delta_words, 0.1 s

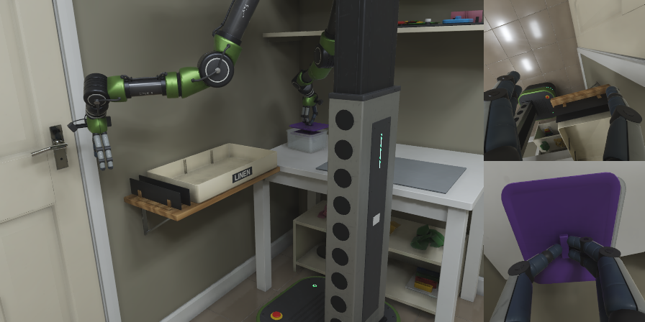R 337 461 2107, 0 100 0, -75 0 -66, 7, tips 0 -12 145, 12 13 146, -12 13 146. L -459 363 1239, -3 100 1, -49 -2 87, 126, tips 0 75 145, 12 -74 147, -12 -74 147. Base. Camera 598, -1 30 95, 100 4 0

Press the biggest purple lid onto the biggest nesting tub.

R left 3 down 1 near 3 close 7t500517492i500487495m500485494 L right 0 B500500500
